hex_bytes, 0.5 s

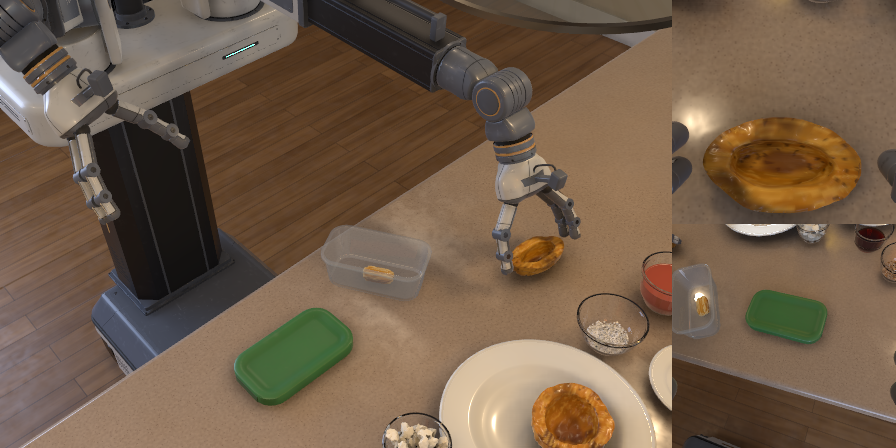R -269 591 752, 57 78 -25, -48 6 -88, 126, tips 0 -75 146, 12 74 147, -12 74 147. L 277 827 839, 26 89 -38, -83 0 -56, 114, tips 0 66 145, 12 -65 147, -12 -65 147. Camera 873, -3 67 74, 100 4 0

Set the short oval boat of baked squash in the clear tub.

8008008008008008000008008008008008008008008008007A58078A1800800800166800800800800800800800800800
